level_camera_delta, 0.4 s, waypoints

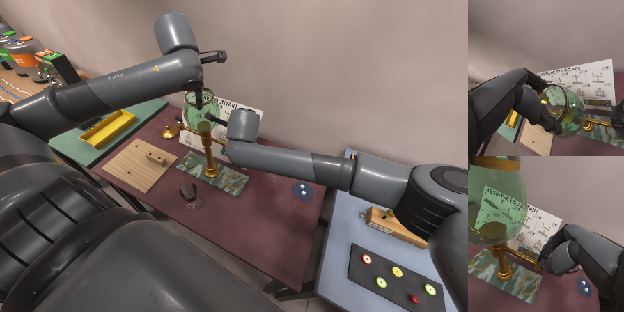R 1 477 458, -28 95 13, 45 1 89, 6, tips 17 34 123, 24 56 125, 6 57 125, -14 43 56. L -111 335 518, 1 100 1, 16 1 -99, 84, tips 17 5 124, 28 -97 126, 6 -94 126, -14 -43 56. Camera 782, 0 78 63, 100 0 0

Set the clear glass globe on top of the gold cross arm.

R500500499500500500494t504525490i499486494m500488494r500500500 L500509499500500500484t501476502i501511502m498514499r500500500
